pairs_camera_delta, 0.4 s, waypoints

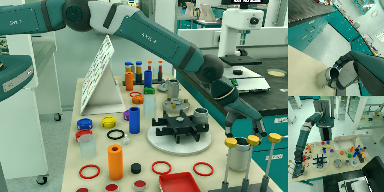R 277 126 725, -1 94 34, 99 4 -9, 39, tips 15 19 124, 21 73 125, 4 74 125. Base. Camera 485, 0 -92 -39

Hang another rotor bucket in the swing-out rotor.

position x=-23 y=-62 z=-10 rotation rx=+0.1 ry=-0.4 rz=-0.4 grip=-15 thumb thumb_x=+1 thumb_y=+18 thumb_z=-4 index index_x=-1 index_y=-11 index_z=-3 middle middle_x=+1 middle_y=-6 middle_z=-1 | base forward=+0 left=+0 turn_left=+0.0
